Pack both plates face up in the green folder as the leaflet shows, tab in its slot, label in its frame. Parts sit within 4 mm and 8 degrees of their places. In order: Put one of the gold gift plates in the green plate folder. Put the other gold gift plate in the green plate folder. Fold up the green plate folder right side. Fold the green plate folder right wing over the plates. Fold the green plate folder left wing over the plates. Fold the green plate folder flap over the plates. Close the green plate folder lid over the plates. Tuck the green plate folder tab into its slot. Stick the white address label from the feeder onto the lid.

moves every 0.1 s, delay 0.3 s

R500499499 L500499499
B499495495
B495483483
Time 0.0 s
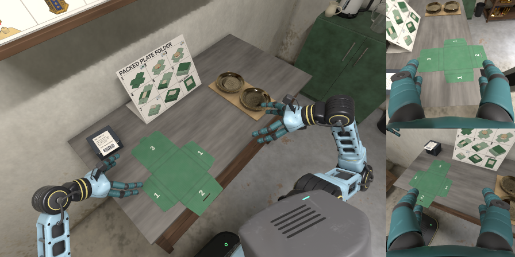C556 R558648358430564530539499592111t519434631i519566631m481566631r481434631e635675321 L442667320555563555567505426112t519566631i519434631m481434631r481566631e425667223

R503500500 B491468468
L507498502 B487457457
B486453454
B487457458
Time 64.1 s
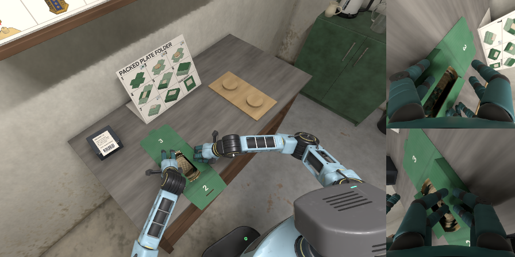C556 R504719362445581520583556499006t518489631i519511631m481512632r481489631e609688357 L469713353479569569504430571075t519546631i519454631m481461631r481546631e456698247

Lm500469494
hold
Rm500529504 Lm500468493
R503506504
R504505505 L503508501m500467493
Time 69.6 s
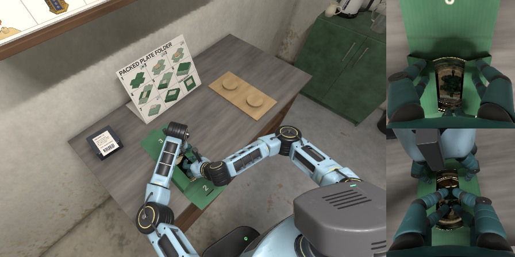C556 R494715350453572551577504564006t518489631i519511631m481512632r481489631e588678357 L480721365493599508575500566090t519553631i519448631m481449631r481553631e468678287

L500506500m500502501
Lr500503500
hold
hold
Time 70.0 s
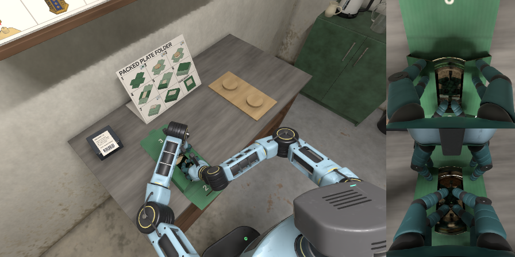C556 R492720350453571553575500567006t518489631i519511631m481512632r481489631e586679356 L480721365493599508575500566090t519553631i519448631m481448631r481552631e469678287

Lm500501500r500504499
hold
R499501500
hold
Lm500500501
R500500501
Lm500499500
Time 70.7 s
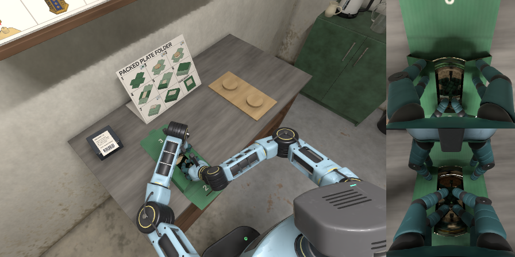C556 R492720350453571553575500567006t518489631i519511631m481512632r481489631e586679356 L480721365493599508575500566090t519553631i519448631m481448631r481553631e469678287

Lr500504500
hold
Rt500496500i500504500m500504500r500496500 Lm500499500
Rt500484500i500516500m500516500r500484500
Rt500474500i500527500m500527500r500473500 L500505500m500498500
Rt500478500 Lr500505500
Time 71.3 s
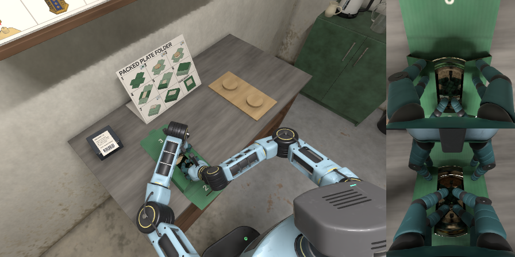C556 R492720350453571553575500567006t518489631i519511631m481512632r481489631e586679356 L480721365493599508575500566090t519553631i519448631m481448631r481553631e469678287

Rt500487499m500518499r500483499
Rm500517499r500485499
Rm500516499r500485499 Lm500504501r500497501
R501500499i500502500m500516499r500485500 Lr500494502
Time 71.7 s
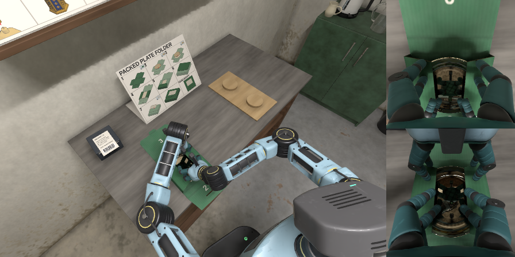C556 R492720350453571553575500567054t518464632i519535632m481528631r481471631e586679356 L480721365493599508575500566090t519553631i519448631m481444631r481558630e469678287

Ri500501500m500515499r500485500 Lm500507502r500491502
Rm500515499r500485500 Lm500508502r500489503
Rm500514499 Lm500509502r500487503
Rm500514499r500487499 Lm500510502r500486503
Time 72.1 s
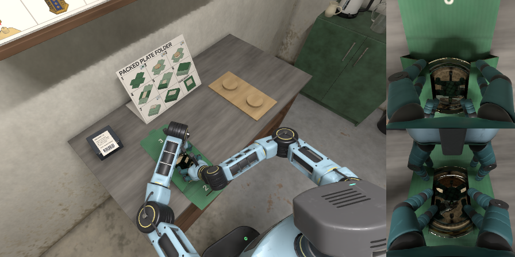C556 R492720351453571553575500567061t518461631i519538631m481535630r481465631e586679356 L480721366493599508575500566090t519553631i519448631m481442630r481562629e469678287

Rm500514500r500488499 Lr500485502
Rr500488499 Lm500509501r500485502
Rm500514500 Lr500485502
L500503499m500508501r500486502
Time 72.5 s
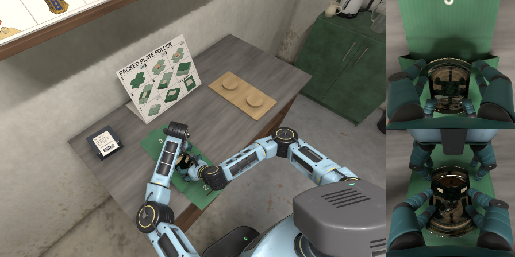C556 R492720351453571553575500567061t518461631i519539631m481538630r481461631e586679356 L480721366493599508575500566090t519553631i519448631m481445631r481559630e469678287

hold
Lr500487502
Lm500504501
Rr500490499
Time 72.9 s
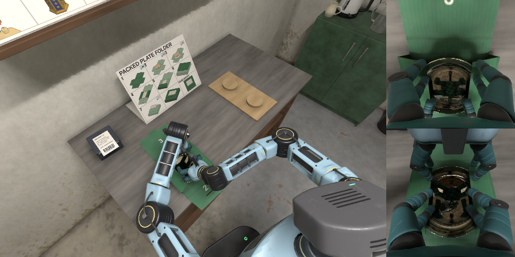C556 R492720350453570553575500567061t518461631i519539631m481539631r481460631e586679356 L480721366493599508575500566090t519553631i519448631m481449631r481554631e469678287

Rr500491500
Lm500502500
Rt500505500i500495500m500503500r500499500 Lr500490501
R502499500t500512500i500488500m500490500r500511500
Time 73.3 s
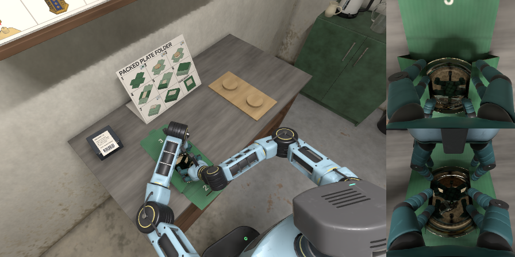C556 R492720350453570553575500567061t518461631i519539631m481539631r481460631e586679356 L480721366493599508575500566090t519553631i519448631m481449632r481552631e468678287

R502497499t500512500i500488500m500489500r500512500 Lm500501500r500491501
R504490497t500512500i500488500m500488500r500512500
R505483494499501500500t500512500i500487500m500488500r500512500 Lm500498500r500494501
R509481489496503501500t500512500i500487500m500488500r500512500 Lm500497500
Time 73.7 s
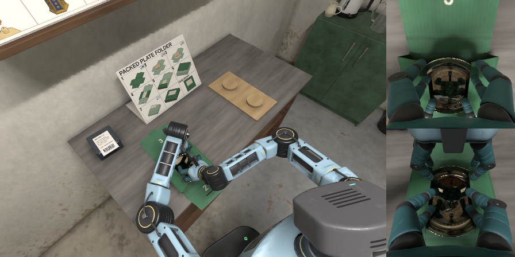C556 R492720350453571553575500567047t518469631i519532631m481535631r481464631e586679356 L480721366493599508575500566090t519553631i519448631m481451631r481550631e468678287

R513483484492506502500t500511500i500488500m500488500r500512500 Lr500495502
R516488479487509504500t500505500i500494500m500488500r500512500 Lm500496500r500496502
R519493476484511505500t500504500i500495500m500494500r500505500 Lm500495500r500497502
R520497475481513505500m500495500r500505500 Lr500498501
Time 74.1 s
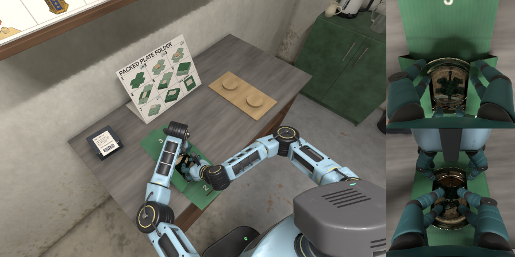C556 R494716348453571552576502566018t518483631i519518632m481521631r481478631e587678356 L480721366493599508575500566090t519553631i519448631m481451631r481549631e469678287

R521499474480513505500t500503499i500495498m500496498r500504498 Lm500496500r500498501
R521500473480514506500t500501500i500499500m500498500r500503500 Lm500496499r500499500
R521501473480514506500
R521502473480514506500 Lr500501500
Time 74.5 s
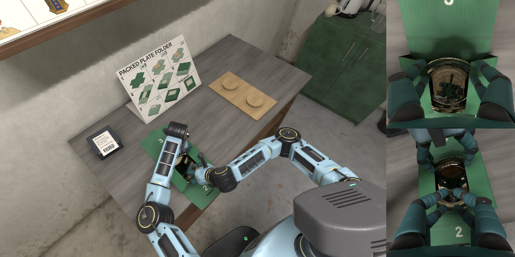C556 R500713341454577545582517555006t518489631i519512631m481513631r481486631e589680357 L480721366493599508575499566090t519553631i519448631m481448632r481550632e468678287

R521504473479513506500
R522506473479513506500 Lm500499500r500501500
R522507474479513506500 Lr500501500
R522508474480514506500 Lr500502500
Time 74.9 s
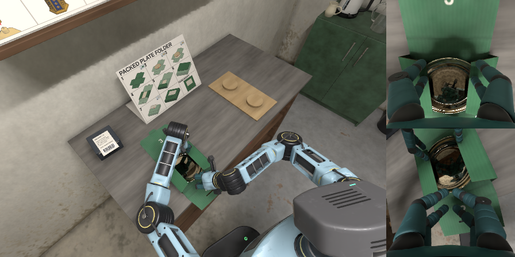C556 R506714332454582534587533537005t518489631i519511631m481511631r481488631e592685355 L480721365493599508575499566090t519553631i519448631m481445631r481550632e468678287

R521509473480514506500 Lm500500499
R522509473480513506500 Lm500501500r500503500
R521510473480513506500
R520514476482511505500 Lr500504500
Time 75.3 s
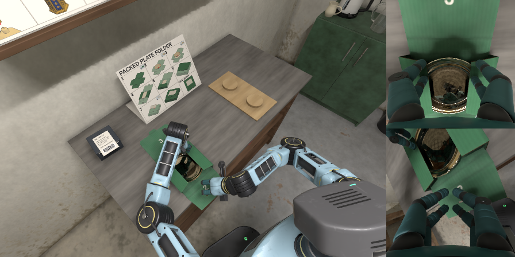C556 R513716323452585522588546515005t518489631i519511631m481511631r481489631e597692353 L480721365493599508575500566090t519553631i519448631m481445631r481551632e468678287

R518519478486509504500
R513524485491505502500 Lr500504499
R508525491 Lr500504499
R504519496 Lr500505499
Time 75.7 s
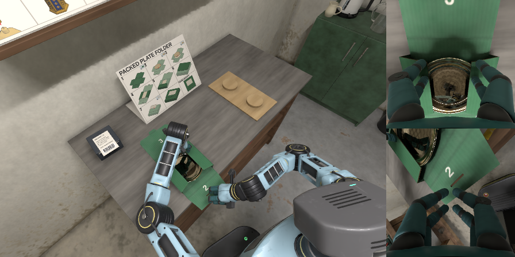C556 R519720315448585511585552493005t518489631i519511631m481511631r481489631e605699350 L479721365493599508575500566090t519553631i519448631m481447631r481551632e468678287

R502512499
hold
hold
Lr500506500
